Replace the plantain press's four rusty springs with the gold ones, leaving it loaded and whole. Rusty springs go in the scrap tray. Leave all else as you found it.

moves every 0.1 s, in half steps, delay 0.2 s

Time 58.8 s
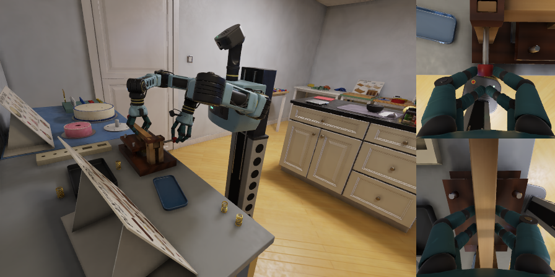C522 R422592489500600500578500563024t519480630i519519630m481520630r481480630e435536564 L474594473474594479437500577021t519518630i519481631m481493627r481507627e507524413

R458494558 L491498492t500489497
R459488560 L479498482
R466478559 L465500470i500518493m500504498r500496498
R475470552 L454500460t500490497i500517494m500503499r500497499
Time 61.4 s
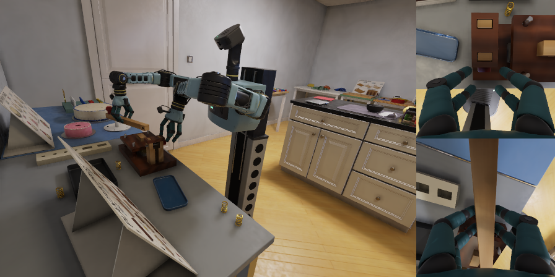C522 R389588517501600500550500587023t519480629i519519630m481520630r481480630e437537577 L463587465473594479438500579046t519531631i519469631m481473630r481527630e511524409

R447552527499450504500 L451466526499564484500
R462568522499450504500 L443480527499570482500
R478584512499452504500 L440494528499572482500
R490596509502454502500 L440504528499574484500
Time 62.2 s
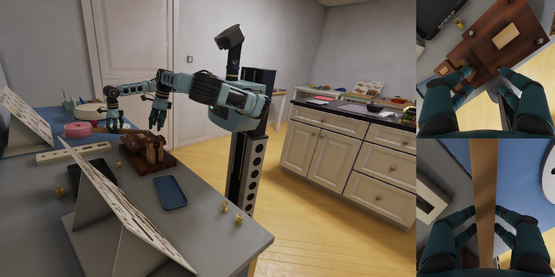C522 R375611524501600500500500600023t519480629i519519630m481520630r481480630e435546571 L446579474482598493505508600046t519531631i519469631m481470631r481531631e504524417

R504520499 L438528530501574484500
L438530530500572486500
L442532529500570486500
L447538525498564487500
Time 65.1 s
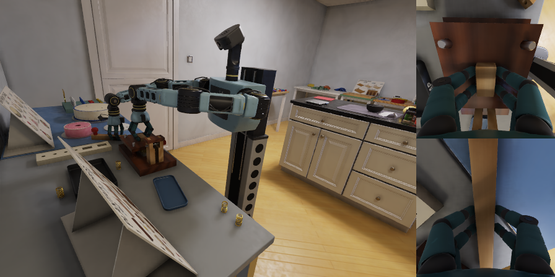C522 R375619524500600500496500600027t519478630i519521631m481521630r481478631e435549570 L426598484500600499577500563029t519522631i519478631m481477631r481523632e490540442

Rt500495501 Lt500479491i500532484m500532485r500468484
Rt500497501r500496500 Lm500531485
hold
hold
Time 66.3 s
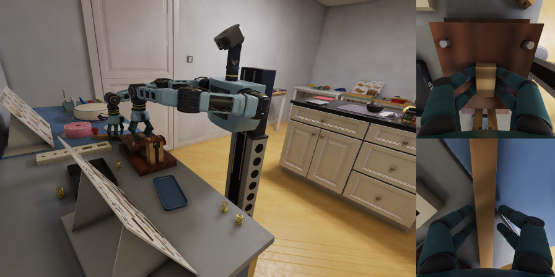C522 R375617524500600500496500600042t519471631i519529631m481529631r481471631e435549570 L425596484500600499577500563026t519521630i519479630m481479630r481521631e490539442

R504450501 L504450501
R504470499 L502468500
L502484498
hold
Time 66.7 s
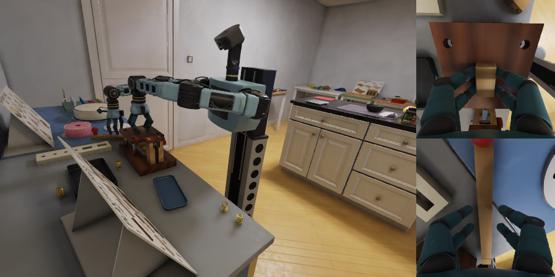C522 R375608524500600500496500600042t519471631i519529631m481529631r481471631e435545572 L426588484500600499577500563026t519521630i519479630m481479630r481521631e490535442

hold
hold
L504476499
L507456495
L515432482
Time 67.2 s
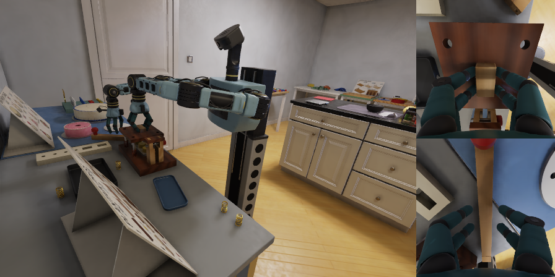C522 R375607524500600500496500600042t519471631i519529631m481529631r481471631e435544572 L425587484500600499577500563026t519521630i519479630m481479630r481521631e490534442

L528424464
L547434437
L564454413
L574470397e556482384
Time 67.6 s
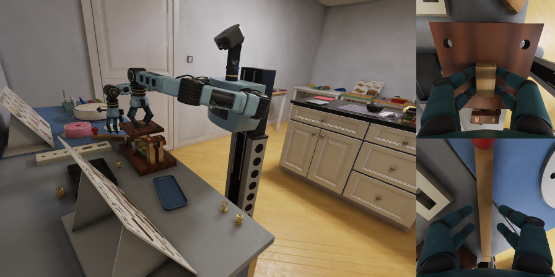C522 R375607524500600500496500600042t519471631i519529631m481529631r481471631e435544572 L427578482500600499577501563026t519521630i519479630m481479630r481521631e491530440

L582480388
L585482385
L585484385
L585484385
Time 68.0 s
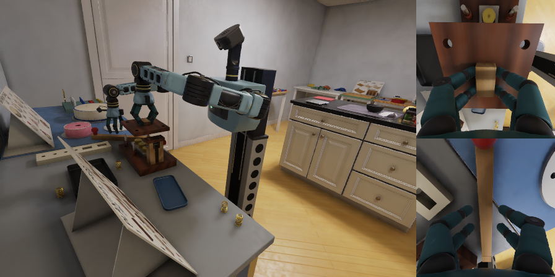C522 R375607524500600500496500600042t519471631i519529631m481529631r481471631e435544572 L439572465499600499577501563026t519521630i519479630m481479630r481521630e503527417

L585486385
L585486383
L585488385
L585496385
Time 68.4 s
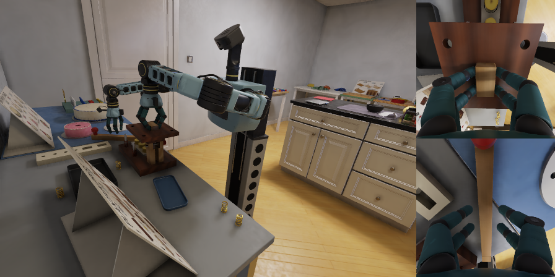C522 R375607524500600500496500600042t519471631i519529631m481529631r481471631e435544572 L451570448499600499577501563026t519521630i519479630m481479630r481521630e514527405

L582506386e604516447
L580520390e603522455
L579534392e604526463
L577546395e605532469
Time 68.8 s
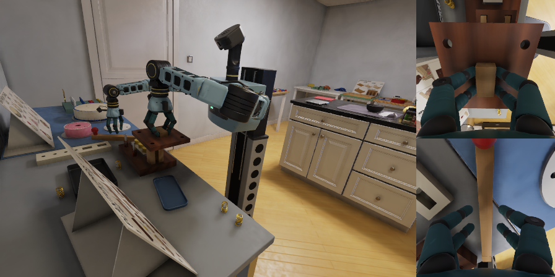C522 R375607524500600500496500600042t519471631i519529631m481529631r481471631e435544572 L465569427499600500577501563026t519521630i519479630m481479630r481521630e535530392

L576556397
L574562397
R502498502 L574564399
L574564399
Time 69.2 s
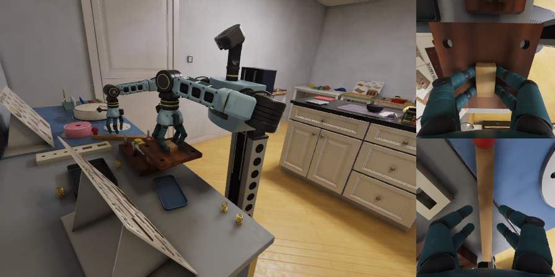C522 R375607524500600500496500600042t519471631i519529631m481529631r481471631e435544572 L478577410499600500577501563026t519521630i519479630m481479630r481521630e552536388

L576564399500498500500
L576564399
L574562399
L574562401
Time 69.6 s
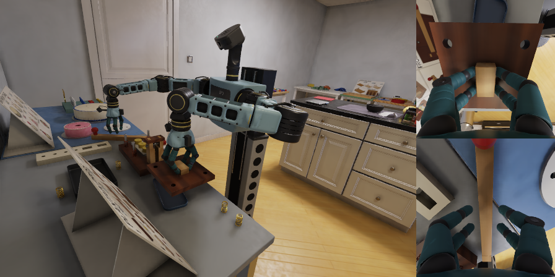C522 R375607524500600500496500600042t519471631i519529631m481529631r481471631e435544572 L488587395500600500577500564026t519521630i519479630m481479630r481521630e564540388

L574562401
L569566406
L563568415
L547574439
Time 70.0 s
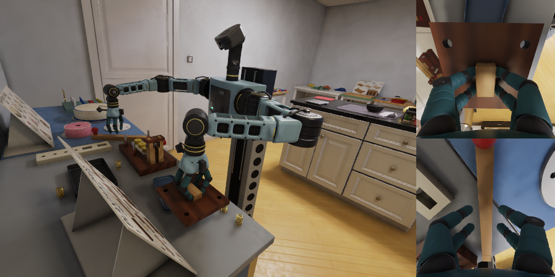C522 R375607524500600500496500600042t519471631i519529631m481529631r481471631e435544572 L500598379499600501577500564026t519521630i519479630m481479630r481521630e576543390

L529574462
L515560484
L505538495498500500500
L502518500
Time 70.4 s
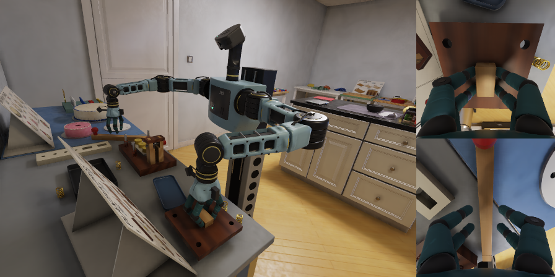C522 R375607524500600500496500600042t519471631i519529631m481529631r481471631e435544572 L508610367500600500577500564026t519521630i519479630m481479630r481521630e580545392

hold
hold
hold
hold
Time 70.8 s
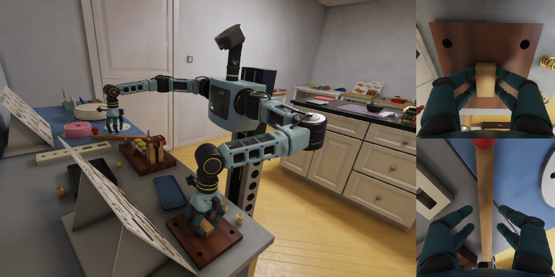C522 R375607524500600500496500600042t519471631i519529631m481529631r481471631e435544572 L509616366500600500577500564026t519521630i519479630m481479630r481521630e580545392

hold
L499496504
L499496506
hold
L499496506
hold
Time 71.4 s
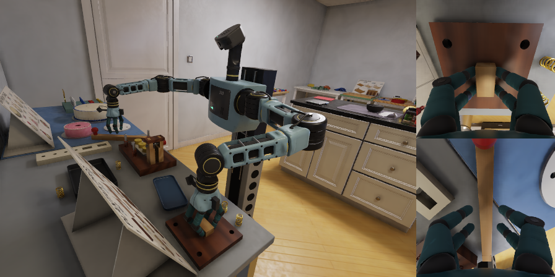C522 R375607524500600500496500600042t519471631i519529631m481529631r481471631e435544572 L508616366500600500577500564026t519521630i519479630m481479630r481521630e580545391

hold
hold
R517494495498492502500t500502500i500498500m500498500r500502500 Lt500485494i500526488m500526488r500474488
R533488483495482505500t500504499i500494499m500494499r500506499 L502492502t500494499i500510497m500510497r500490497
R562478468488464512500t500501500i500498500m500499500r500502500 L502474502t500501500i500499500m500499500r500501500
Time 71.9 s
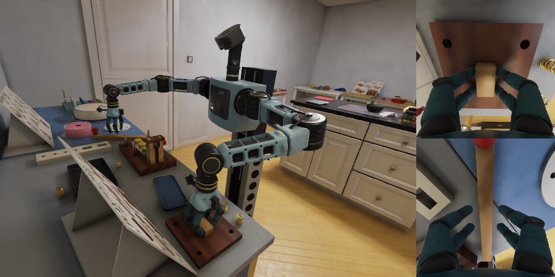C522 R375607524500600500496500600042t519471631i519529631m481529631r481471631e435544572 L508616367500600500577500564026t519521630i519479630m481479630r481521630e580545391

R585470454483450515500t500505499i500493499m500493499r500508499 L499452506500498502500t500503500i500497500m500497500r500503500
R603464445481440519500t500499501i500501501m500502501r500499501 L488432522501490506500i500497500m500497500r500503500
R612462438479436519500m500502501 L473422542502478511500
R614462436478434521500 L452426567503464517500t500502500i500498500m500498500r500503500
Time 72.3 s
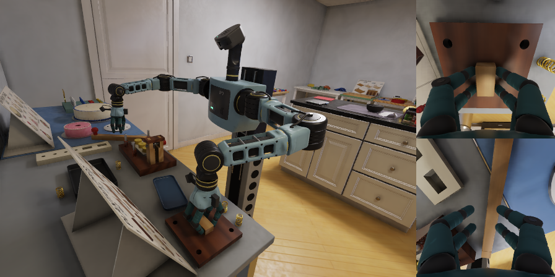C522 R383604519495600495480504598035t519474630i519525630m481525630r481475630e437543580 L508613367500600500577501564030t519523630i519477631m481477630r481523631e580545392

R615464434477434518500 L437434585504452523500i500498500
R614462436477434518500 L428442599505446527500t500502501m500498500
R614462436477434518500r500499500 L425446605507444530500
R614462436478434521500 L425446607509442530500t500501501m500499501
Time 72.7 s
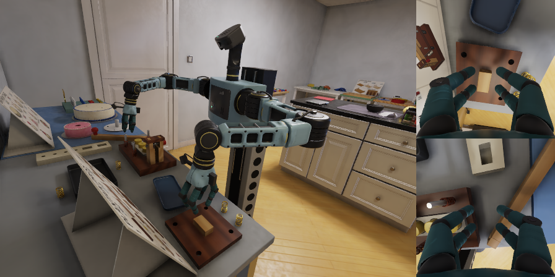C522 R400598509487597480445510583037t519473631i519526631m481527631r481474631e440542589 L501601375491600500564506576034t519525630i519475631m481475630r481526631e581544392

R612464436478434521500e505492507 L425446607509442530500i500499500
R613464434478432521500 L423448606507442530500e457490489
R612462436477432518500e502490500 L423448608507442530500e444484484
R612462436477434518500e494500489 L423448608507442530500e429478486
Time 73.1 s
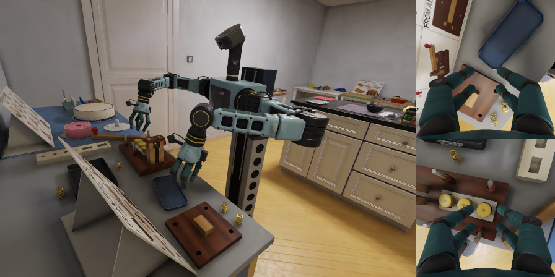C522 R419592498487592464418510556037t519473631i519527631m481527631r481473631e442542593 L489592392476597497535511593037t519527631i519474631m481473631r481527631e578543391

R608464439479436519500e491502480 L423446608507442530500
R590470448481446515500 L425446609507442530500
R568478461486460512500 L425448609507442532500
R541486477491476507500 L425448607507444532500
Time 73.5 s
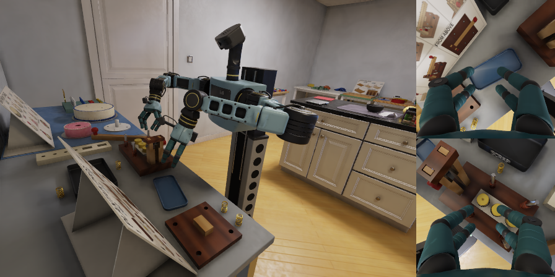C522 R437586487493586449403505522037t519473631i519527631m481527631r481473631e441541591 L475583409462592490501511599038t519527631i519473631m481473631r481527631e567540388

L427450605507446530500
L438458587506454525500
L454468567505464519500
L475480540
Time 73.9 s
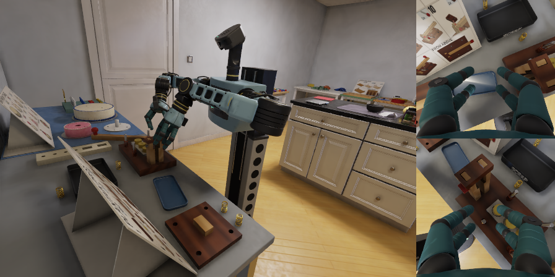C522 R446583481498582443400500504037t519473631i519527631m481527631r481473631e440541589 L462575426453586479468505595038t519527631i519473631m481473631r481527631e547535389

L491490519501490506500
hold
hold
hold
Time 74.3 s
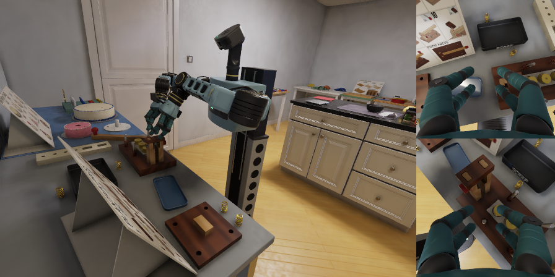C522 R446583482498582443400500503037t519473631i519527631m481527631r481473631e440541589 L456571434450582473453501588038t519527631i519473631m481473631r481527631e534532392

hold
hold
hold
L502500498
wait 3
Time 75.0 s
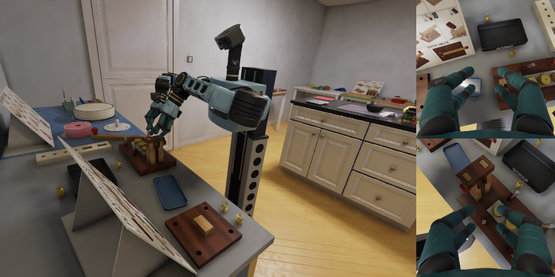C522 R446583481498582443400500503037t519473631i519527631m481527631r481473631e440541589 L456571434449582473453500588038t519527631i519473631m481473631r481527631e534532392

B501499499
B505495489
B513488472
B521482456
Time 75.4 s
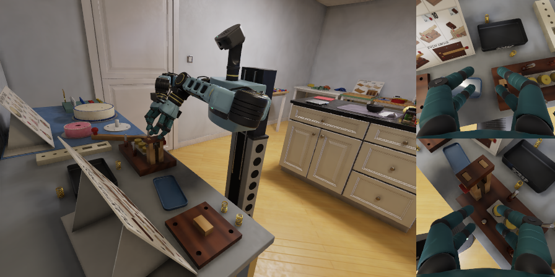C522 R445583482498582443400500504037t519473631i519527631m481527631r481473631e440541589 L456571434449582473453500588038t519527631i519473631m481473631r481527631e534532392

L493500507 B524479450
B522481456
B514487471
hold
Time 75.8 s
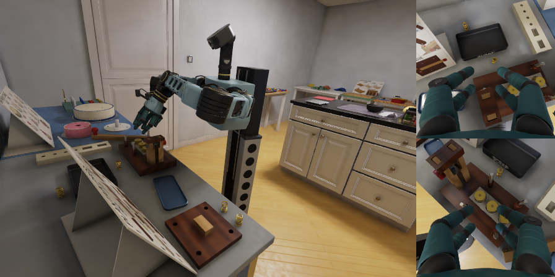C522 R430584498491582444401501516037t519473631i519527631m481527631r481473631e439541603 L434571449447582479464500593038t519527631i519473631m481473631r481527631e511532397

hold
hold
hold
hold
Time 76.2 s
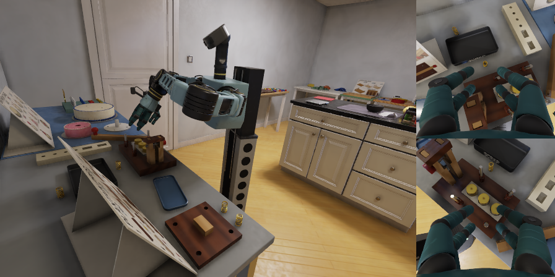C522 R428583502489582444402500519037t519473631i519527631m481527631r481473631e439541610 L431570454445582481467500595038t519527631i519473631m481473631r481527631e501532400

hold
hold
hold
hold
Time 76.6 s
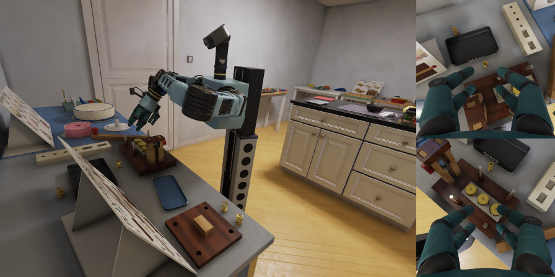C522 R427583502489582444402501519037t519473631i519527631m481527631r481473631e439541609 L430571454446582481467500595038t519527631i519473631m481473631r481527631e501532400

hold
hold
hold
hold
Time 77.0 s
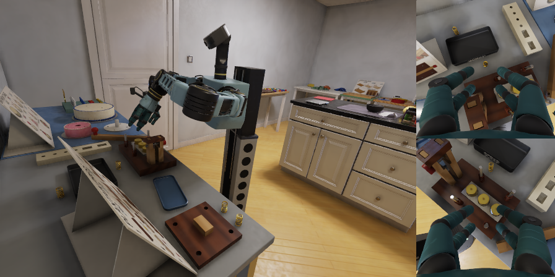C522 R427583502489582444402500519037t519473631i519527631m481527631r481473631e439541609 L430571454446582481467500595038t519527631i519473631m481473631r481527631e501532400

R502510500t500498500i500502500m500502500r500498500 L490514510t500502500i500498501m500498500r500502501
R502526500 L476534522
R500552500i500502500 L459564538t500502500i500498500r500502500
R500572502 L448588544
R500584502 L457602539
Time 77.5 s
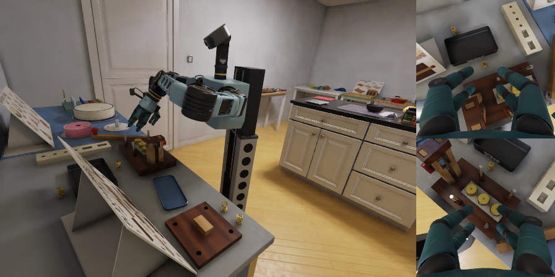C522 R428585502489582444402500519040t519472631i519528631m481528631r481472631e439542609 L429573455446582481467500595040t519528631i519472631m481472631r481528631e499533401

R502586502 L471606527
R502572500 L489604514
R504554499 L497600506
R502532500 L502584502
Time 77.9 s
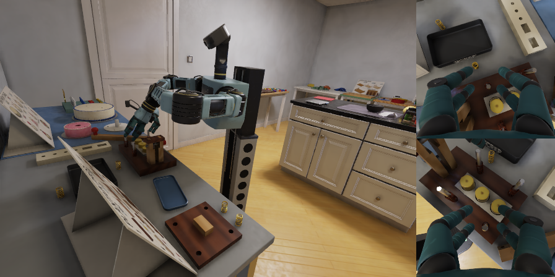C522 R427597502489582444402501519041t519471631i519529631m481529631r481471631e439547609 L421588461446582481467501594042t519529631i519471631m481471631r481529631e490539406

R502516500 L504562501
L504536501
hold
hold
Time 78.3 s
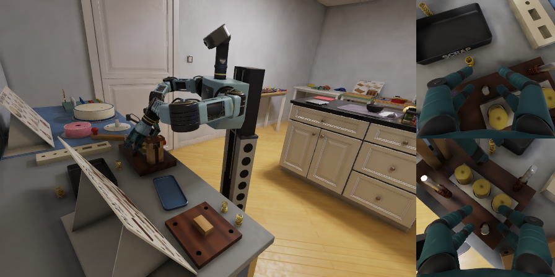C522 R427604502489582444402500519041t519471631i519529631m481529631r481471631e439550609 L420602462446582481467501594042t519529631i519471631m481471631r481529631e488546407

hold
hold
Rt500512500i500488500m500488500r500512500 Lt500488500i500511500m500512500r500488500
Li500512500
Rt500511500i500489500m500489500r500512500 Lt500489500i500512500m500511500r500488500
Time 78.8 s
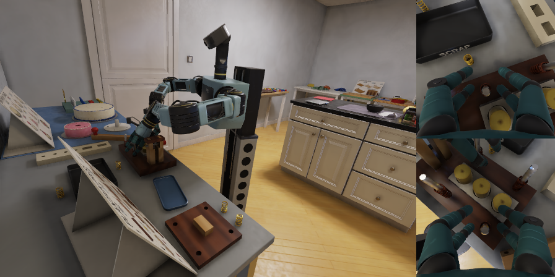C522 R427605502489582444402500519041t519471631i519529631m481529631r481471631e439550609 L421605462446582481467500595042t519529631i519471631m481471631r481529631e489547407

Rt500503499i500497499m500497499r500504499 Li500505500r500495500
Rt500502500i500497500m500497500r500503500 Li500501500m500503500
Rt500502499i500498499m500497499r500503499 Lt500498499i500501499m500503499r500498499
R502492500 L502494500t500499500i500502500m500502499r500498500
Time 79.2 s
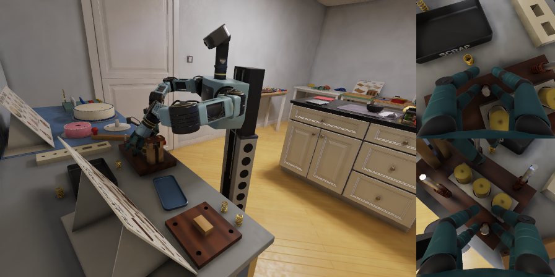C522 R427605502489582444402500519018t519483631i519517631m481518631r481483631e439550609 L421605462446582481467500595017t519516631i519483631m481483631r481517631e489547407

R502482500m500498499 L502484500
R502464500 L502464500r500498500e500478498
R502442500 L502440500r500497500
R502424498 L502424500m500502500r500497499
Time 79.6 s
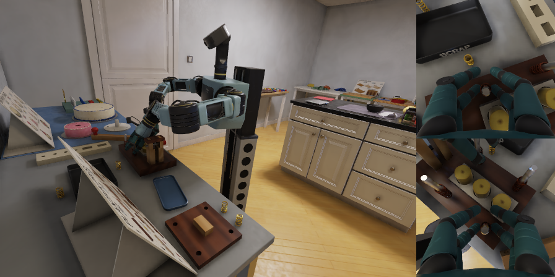C522 R427603502489582444402500519014t519485630i519515630m481517631r481483631e439549609 L420603462446582481467500595014t519515631i519484631m481484631r481517632e489546407

R502414500 L502414500r500497499
R502420498e500464500 L502420500r500497499e502474500
R502436500 L502436500m500503499r500497499e502474500
R504458501 L502460500e502478500
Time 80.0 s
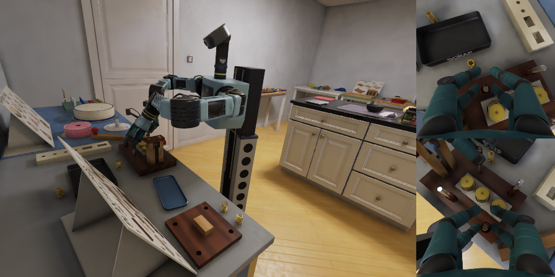C522 R427593502489582444402500519014t519485630i519515630m481517631r481483631e439545609 L421593462446582481468500595014t519515631i519485631m481483632r481516632e489541407

Lm500504499e500484502
L502492500
Lm500504499
Lr500496499
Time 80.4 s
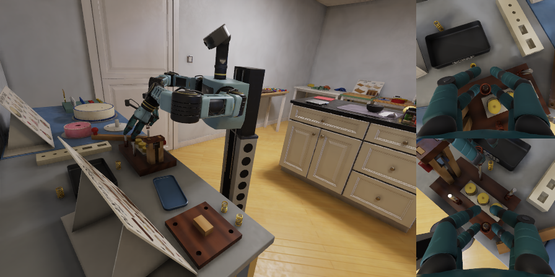C522 R427585502489582444402500519014t519485630i519515630m481517631r481483631e439541609 L421585462446582481468500595014t519515631i519485631m481484631r481516631e490537407

hold
R501500496 L501500496m500504498
R493504483500504502500 L495502483500502500500r500496498
R480508464500510502500 L484508461500504500500
R462516435500522500500 L470516428502510500500m500505499
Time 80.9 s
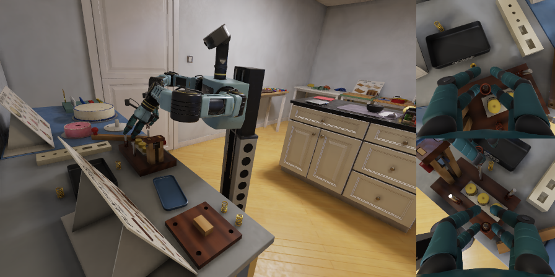C522 R427585502489582444402500519014t519485630i519515630m481517631r481483631e439541609 L420585462446582481467500595014t519515631i519485631m481484631r481516631e490537407

R447522408500530500500 L458522400502514500500
R436526388500536500500 L450526378500516500500
R432528379500540502500 L447528369500518502500r500495499
R432528377500542502500 L446528367500518502500
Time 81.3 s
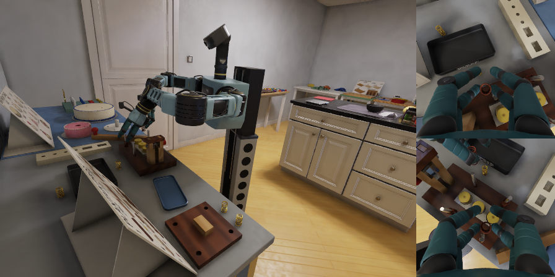C522 R422587494484582445404500528014t519485630i519515630m481517631r481483631e434542600 L416587453445582484472500596014t519515631i519485631m481484631r481516631e495539403

R432530379497542504500 L446530367500518502500m500505498
R432528379497540504500 L445534369500518502500
R430530378497540504500 L447538373500516502500
R430528378498540502500 L451548384500516502500
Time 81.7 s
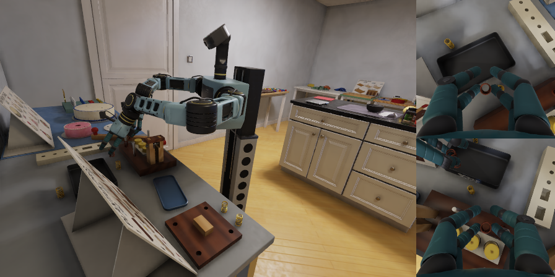C522 R408593471472583452414500551014t519485630i519515630m481517631r481483631e428544572 L406593429444582490483500598014t519515631i519485631m481484631r481516631e504543397

R431530381498540502500 L458556400500514502500r500494498
R438534390497538504500 L471570432
R447544406497534504500 L484578463
R464558437497524504500 L494566487e488520508
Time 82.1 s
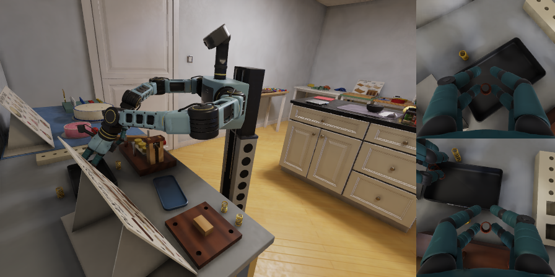C522 R398597454463583458425500567014t519485630i519515630m481517631r481483631e431546552 L398600412444582495491499600014t519515631i519485631m481485631r481516631e504546397

R481570466 L500544498
R492560488 L502520502r500494498
R498542500 L501506504
R502522502
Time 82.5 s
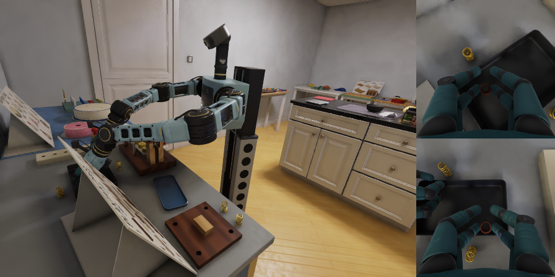C522 R390606441457583464436501577014t519485630i519515630m481517631r481483631e441551533 L396611407443582496492499600014t519515631i519485631m481484631r481516631e502549398

R502508502 Lr500493498
hold
hold
Lm500506498
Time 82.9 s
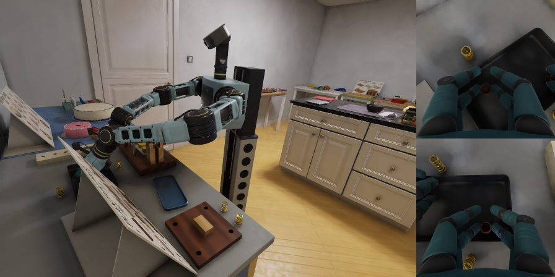C522 R390612440456582464437500577014t519485630i519515630m481517631r481483631e443554531 L396612407443582496492500600014t519515631i519485631m481484631r481516631e502550399

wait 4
R503498509 L501498504m500507498
hold
hold
R501498504 L501496504
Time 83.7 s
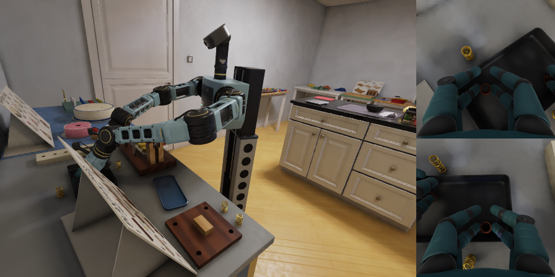C522 R390612440456582464437500577014t519485630i519515630m481517631r481483631e443554531 L396612407443582496492500600014t519515631i519485631m481484631r481515631e502550399

hold
hold
L502498502m500507498
Rt500499501i500501501m500499500r500501500 Lt500512500i500488501m500495499r500506499
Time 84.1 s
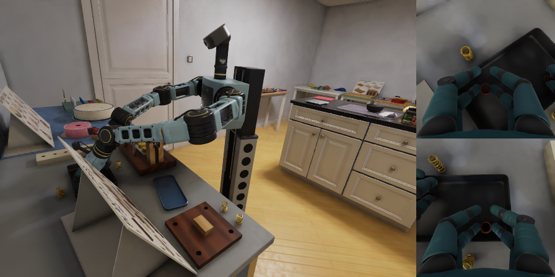C522 R390612441456582464437500577014t519485630i519515630m481517631r481483631e443554531 L396612407443582496492500600014t519515631i519485631m481484631r481515631e502550399

Rt500493501i500506501m500504500r500495500 Li500488500m500492499r500509498
Rt500488501i500512501m500510500r500490500 Lm500491499r500510499
Rt500488500i500512500m500511500r500488500 Lm500492500r500508500
Ri500509500
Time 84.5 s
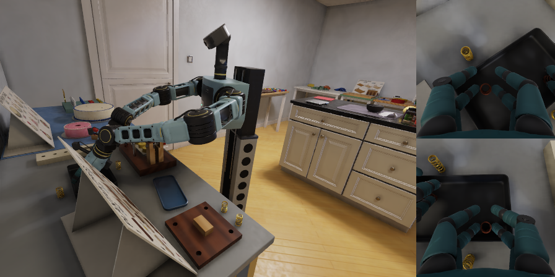C522 R390612441456582464437500577025t519479631i519520631m481521631r481480631e443554531 L396612407443582496492500600035t519526631i519475631m481478630r481522630e502550399

Lm500497501r500502501
Lr500501501
hold
R503488505 L502486502
R503468505 L502468502
